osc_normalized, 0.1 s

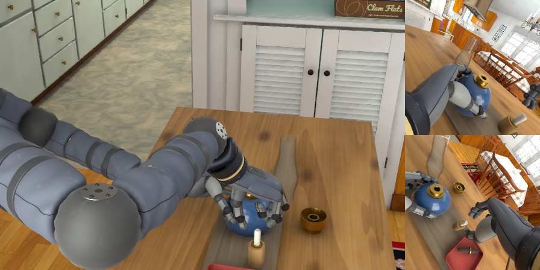R 482 -435 113, 0 1 -100, 92 -40 0, 35, tips 15 22 124, 24 72 125, 6 72 125, -10 40 66, -21 39 60. L 567 -329 58, 23 -91 -34, -97 -20 -13, 96, tips 16 16 122, 22 -95 126, 5 -102 125, -12 -101 121, -26 -93 108. Base. Camera -109 -1003 719, 56 69 -46, 77 -63 0

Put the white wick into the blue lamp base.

[0.006, 0.002, -0.003, 0.000, 0.000, 0.000, 0.27, 0.000, 0.000, 0.000, 0.000, 0.000, 0.000, 0.000, 0.000, 0.000, 0.000, 0.000, 0.000, 0.000, 0.000, 0.000, 0.000, 0.000, 0.000, 0.000, 0.000, 0.000, -0.76, 0.000, 0.000, 0.000, 0.000, 0.000, 0.000, 0.000, 0.000, 0.000, 0.000, 0.000, 0.000, 0.000, 0.000, 0.000, 0.000, 0.000, 0.000]
